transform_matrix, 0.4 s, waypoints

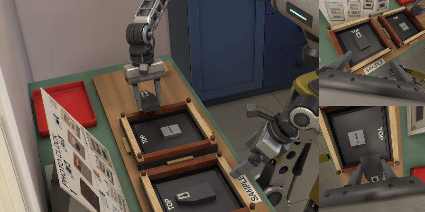R 484 -190 100, 1 17 -99, 100 -5 0, 51. L 388 213 142, 45 -46 -77, -71 -71 0, 110. Base. Camera 872 1083 955, -26 -79 -55, -93 36 -8
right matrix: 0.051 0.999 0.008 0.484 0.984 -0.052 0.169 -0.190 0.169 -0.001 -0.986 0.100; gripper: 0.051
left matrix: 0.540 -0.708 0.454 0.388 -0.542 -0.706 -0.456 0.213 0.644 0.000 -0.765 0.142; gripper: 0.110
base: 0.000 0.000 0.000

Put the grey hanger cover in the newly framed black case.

right matrix: -0.379 0.923 -0.065 0.474 0.910 0.384 0.156 -0.163 0.169 -0.001 -0.986 0.099; gripper: 0.041
left matrix: 0.541 -0.708 0.454 0.388 -0.542 -0.706 -0.456 0.213 0.643 0.000 -0.766 0.142
